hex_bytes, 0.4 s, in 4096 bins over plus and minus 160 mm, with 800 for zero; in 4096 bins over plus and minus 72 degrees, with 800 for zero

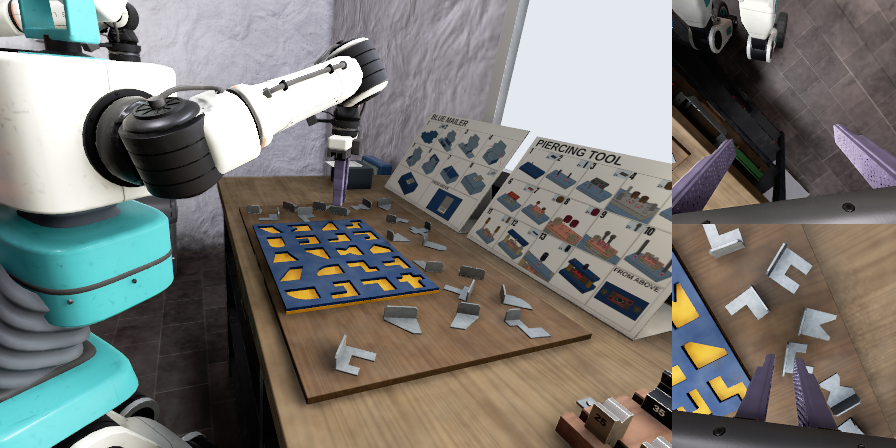R 31 294 934, 0 100 0, 26 0 97, 24. L -480 168 926, 0 100 1, -98 0 21, 128. Base. Camera 350, 3 36 93, 100 -8 0

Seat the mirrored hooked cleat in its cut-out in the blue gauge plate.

7FE8208DB802800810CF1800800800800800800000800800800
